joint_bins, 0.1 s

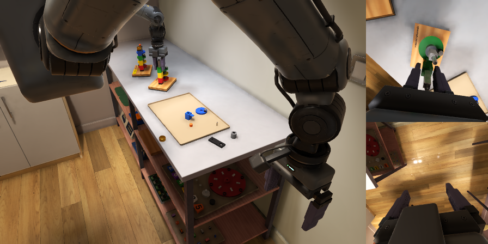R joints -14 124 -18 115 -46 17 120, 346 -524 259, 0 0 -100, 0 -100 0, 94. L joints 91 62 -123 66 -61 13 -36, 480 574 123, 0 0 -100, 72 -69 0, 33. Torso joints 728. Base. Camera 23 -733 686, 34 75 -57, 90 -43 -3

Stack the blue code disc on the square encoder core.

128 128 128 128 128 128 128 255 134 132 132 132 119 126 138 90 128 128 128 128
